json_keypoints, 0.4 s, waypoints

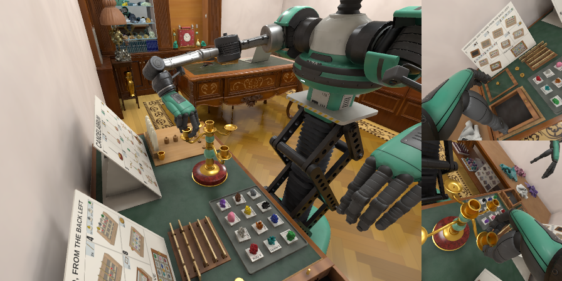R 553 -56 223, -1 0 -100, -51 86 1, 27, tips 15 25 124, 24 67 125, 6 67 125, -10 42 56, -22 41 51. L 395 430 314, 0 1 -100, -100 0 0, 96, tips 15 12 123, 21 -106 124, 4 -106 125, -13 -107 122, -28 -104 102. Base. Camera 733 544 579, -34 -77 -53, -91 41 0
{"right": {"points": [554.5, -56.8, 342.8, 565.0, -76.6, 222.6, 541.0, -36.0, 223.1], "thumb": [15.0, 25.3, 124.2], "index": [23.9, 67.5, 125.5], "middle": [5.8, 67.5, 124.5], "ring": [-9.8, 42.5, 55.6], "little": [-22.0, 41.4, 50.7]}, "left": {"points": [395.1, 429.1, 434.4, 336.9, 430.2, 314.5, 452.9, 430.0, 314.3], "thumb": [15.1, 12.0, 123.1], "index": [21.1, -105.7, 124.2], "middle": [4.0, -106.2, 125.3], "ring": [-12.5, -106.9, 121.5], "little": [-28.1, -104.4, 102.2]}, "base": [0.0, 0.0, 0.000]}

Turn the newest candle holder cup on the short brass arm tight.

{"right": {"points": [555.3, -58.3, 343.6, 563.9, -78.3, 223.6, 544.9, -40.2, 223.5], "thumb": [14.7, 28.3, 124.0], "index": [23.9, 64.5, 125.5], "middle": [5.9, 66.5, 124.3], "ring": [-9.8, 40.5, 65.6], "little": [-21.0, 39.5, 58.7]}, "left": {"points": [394.7, 429.2, 435.2, 336.7, 429.1, 315.2, 452.7, 429.2, 315.1]}}
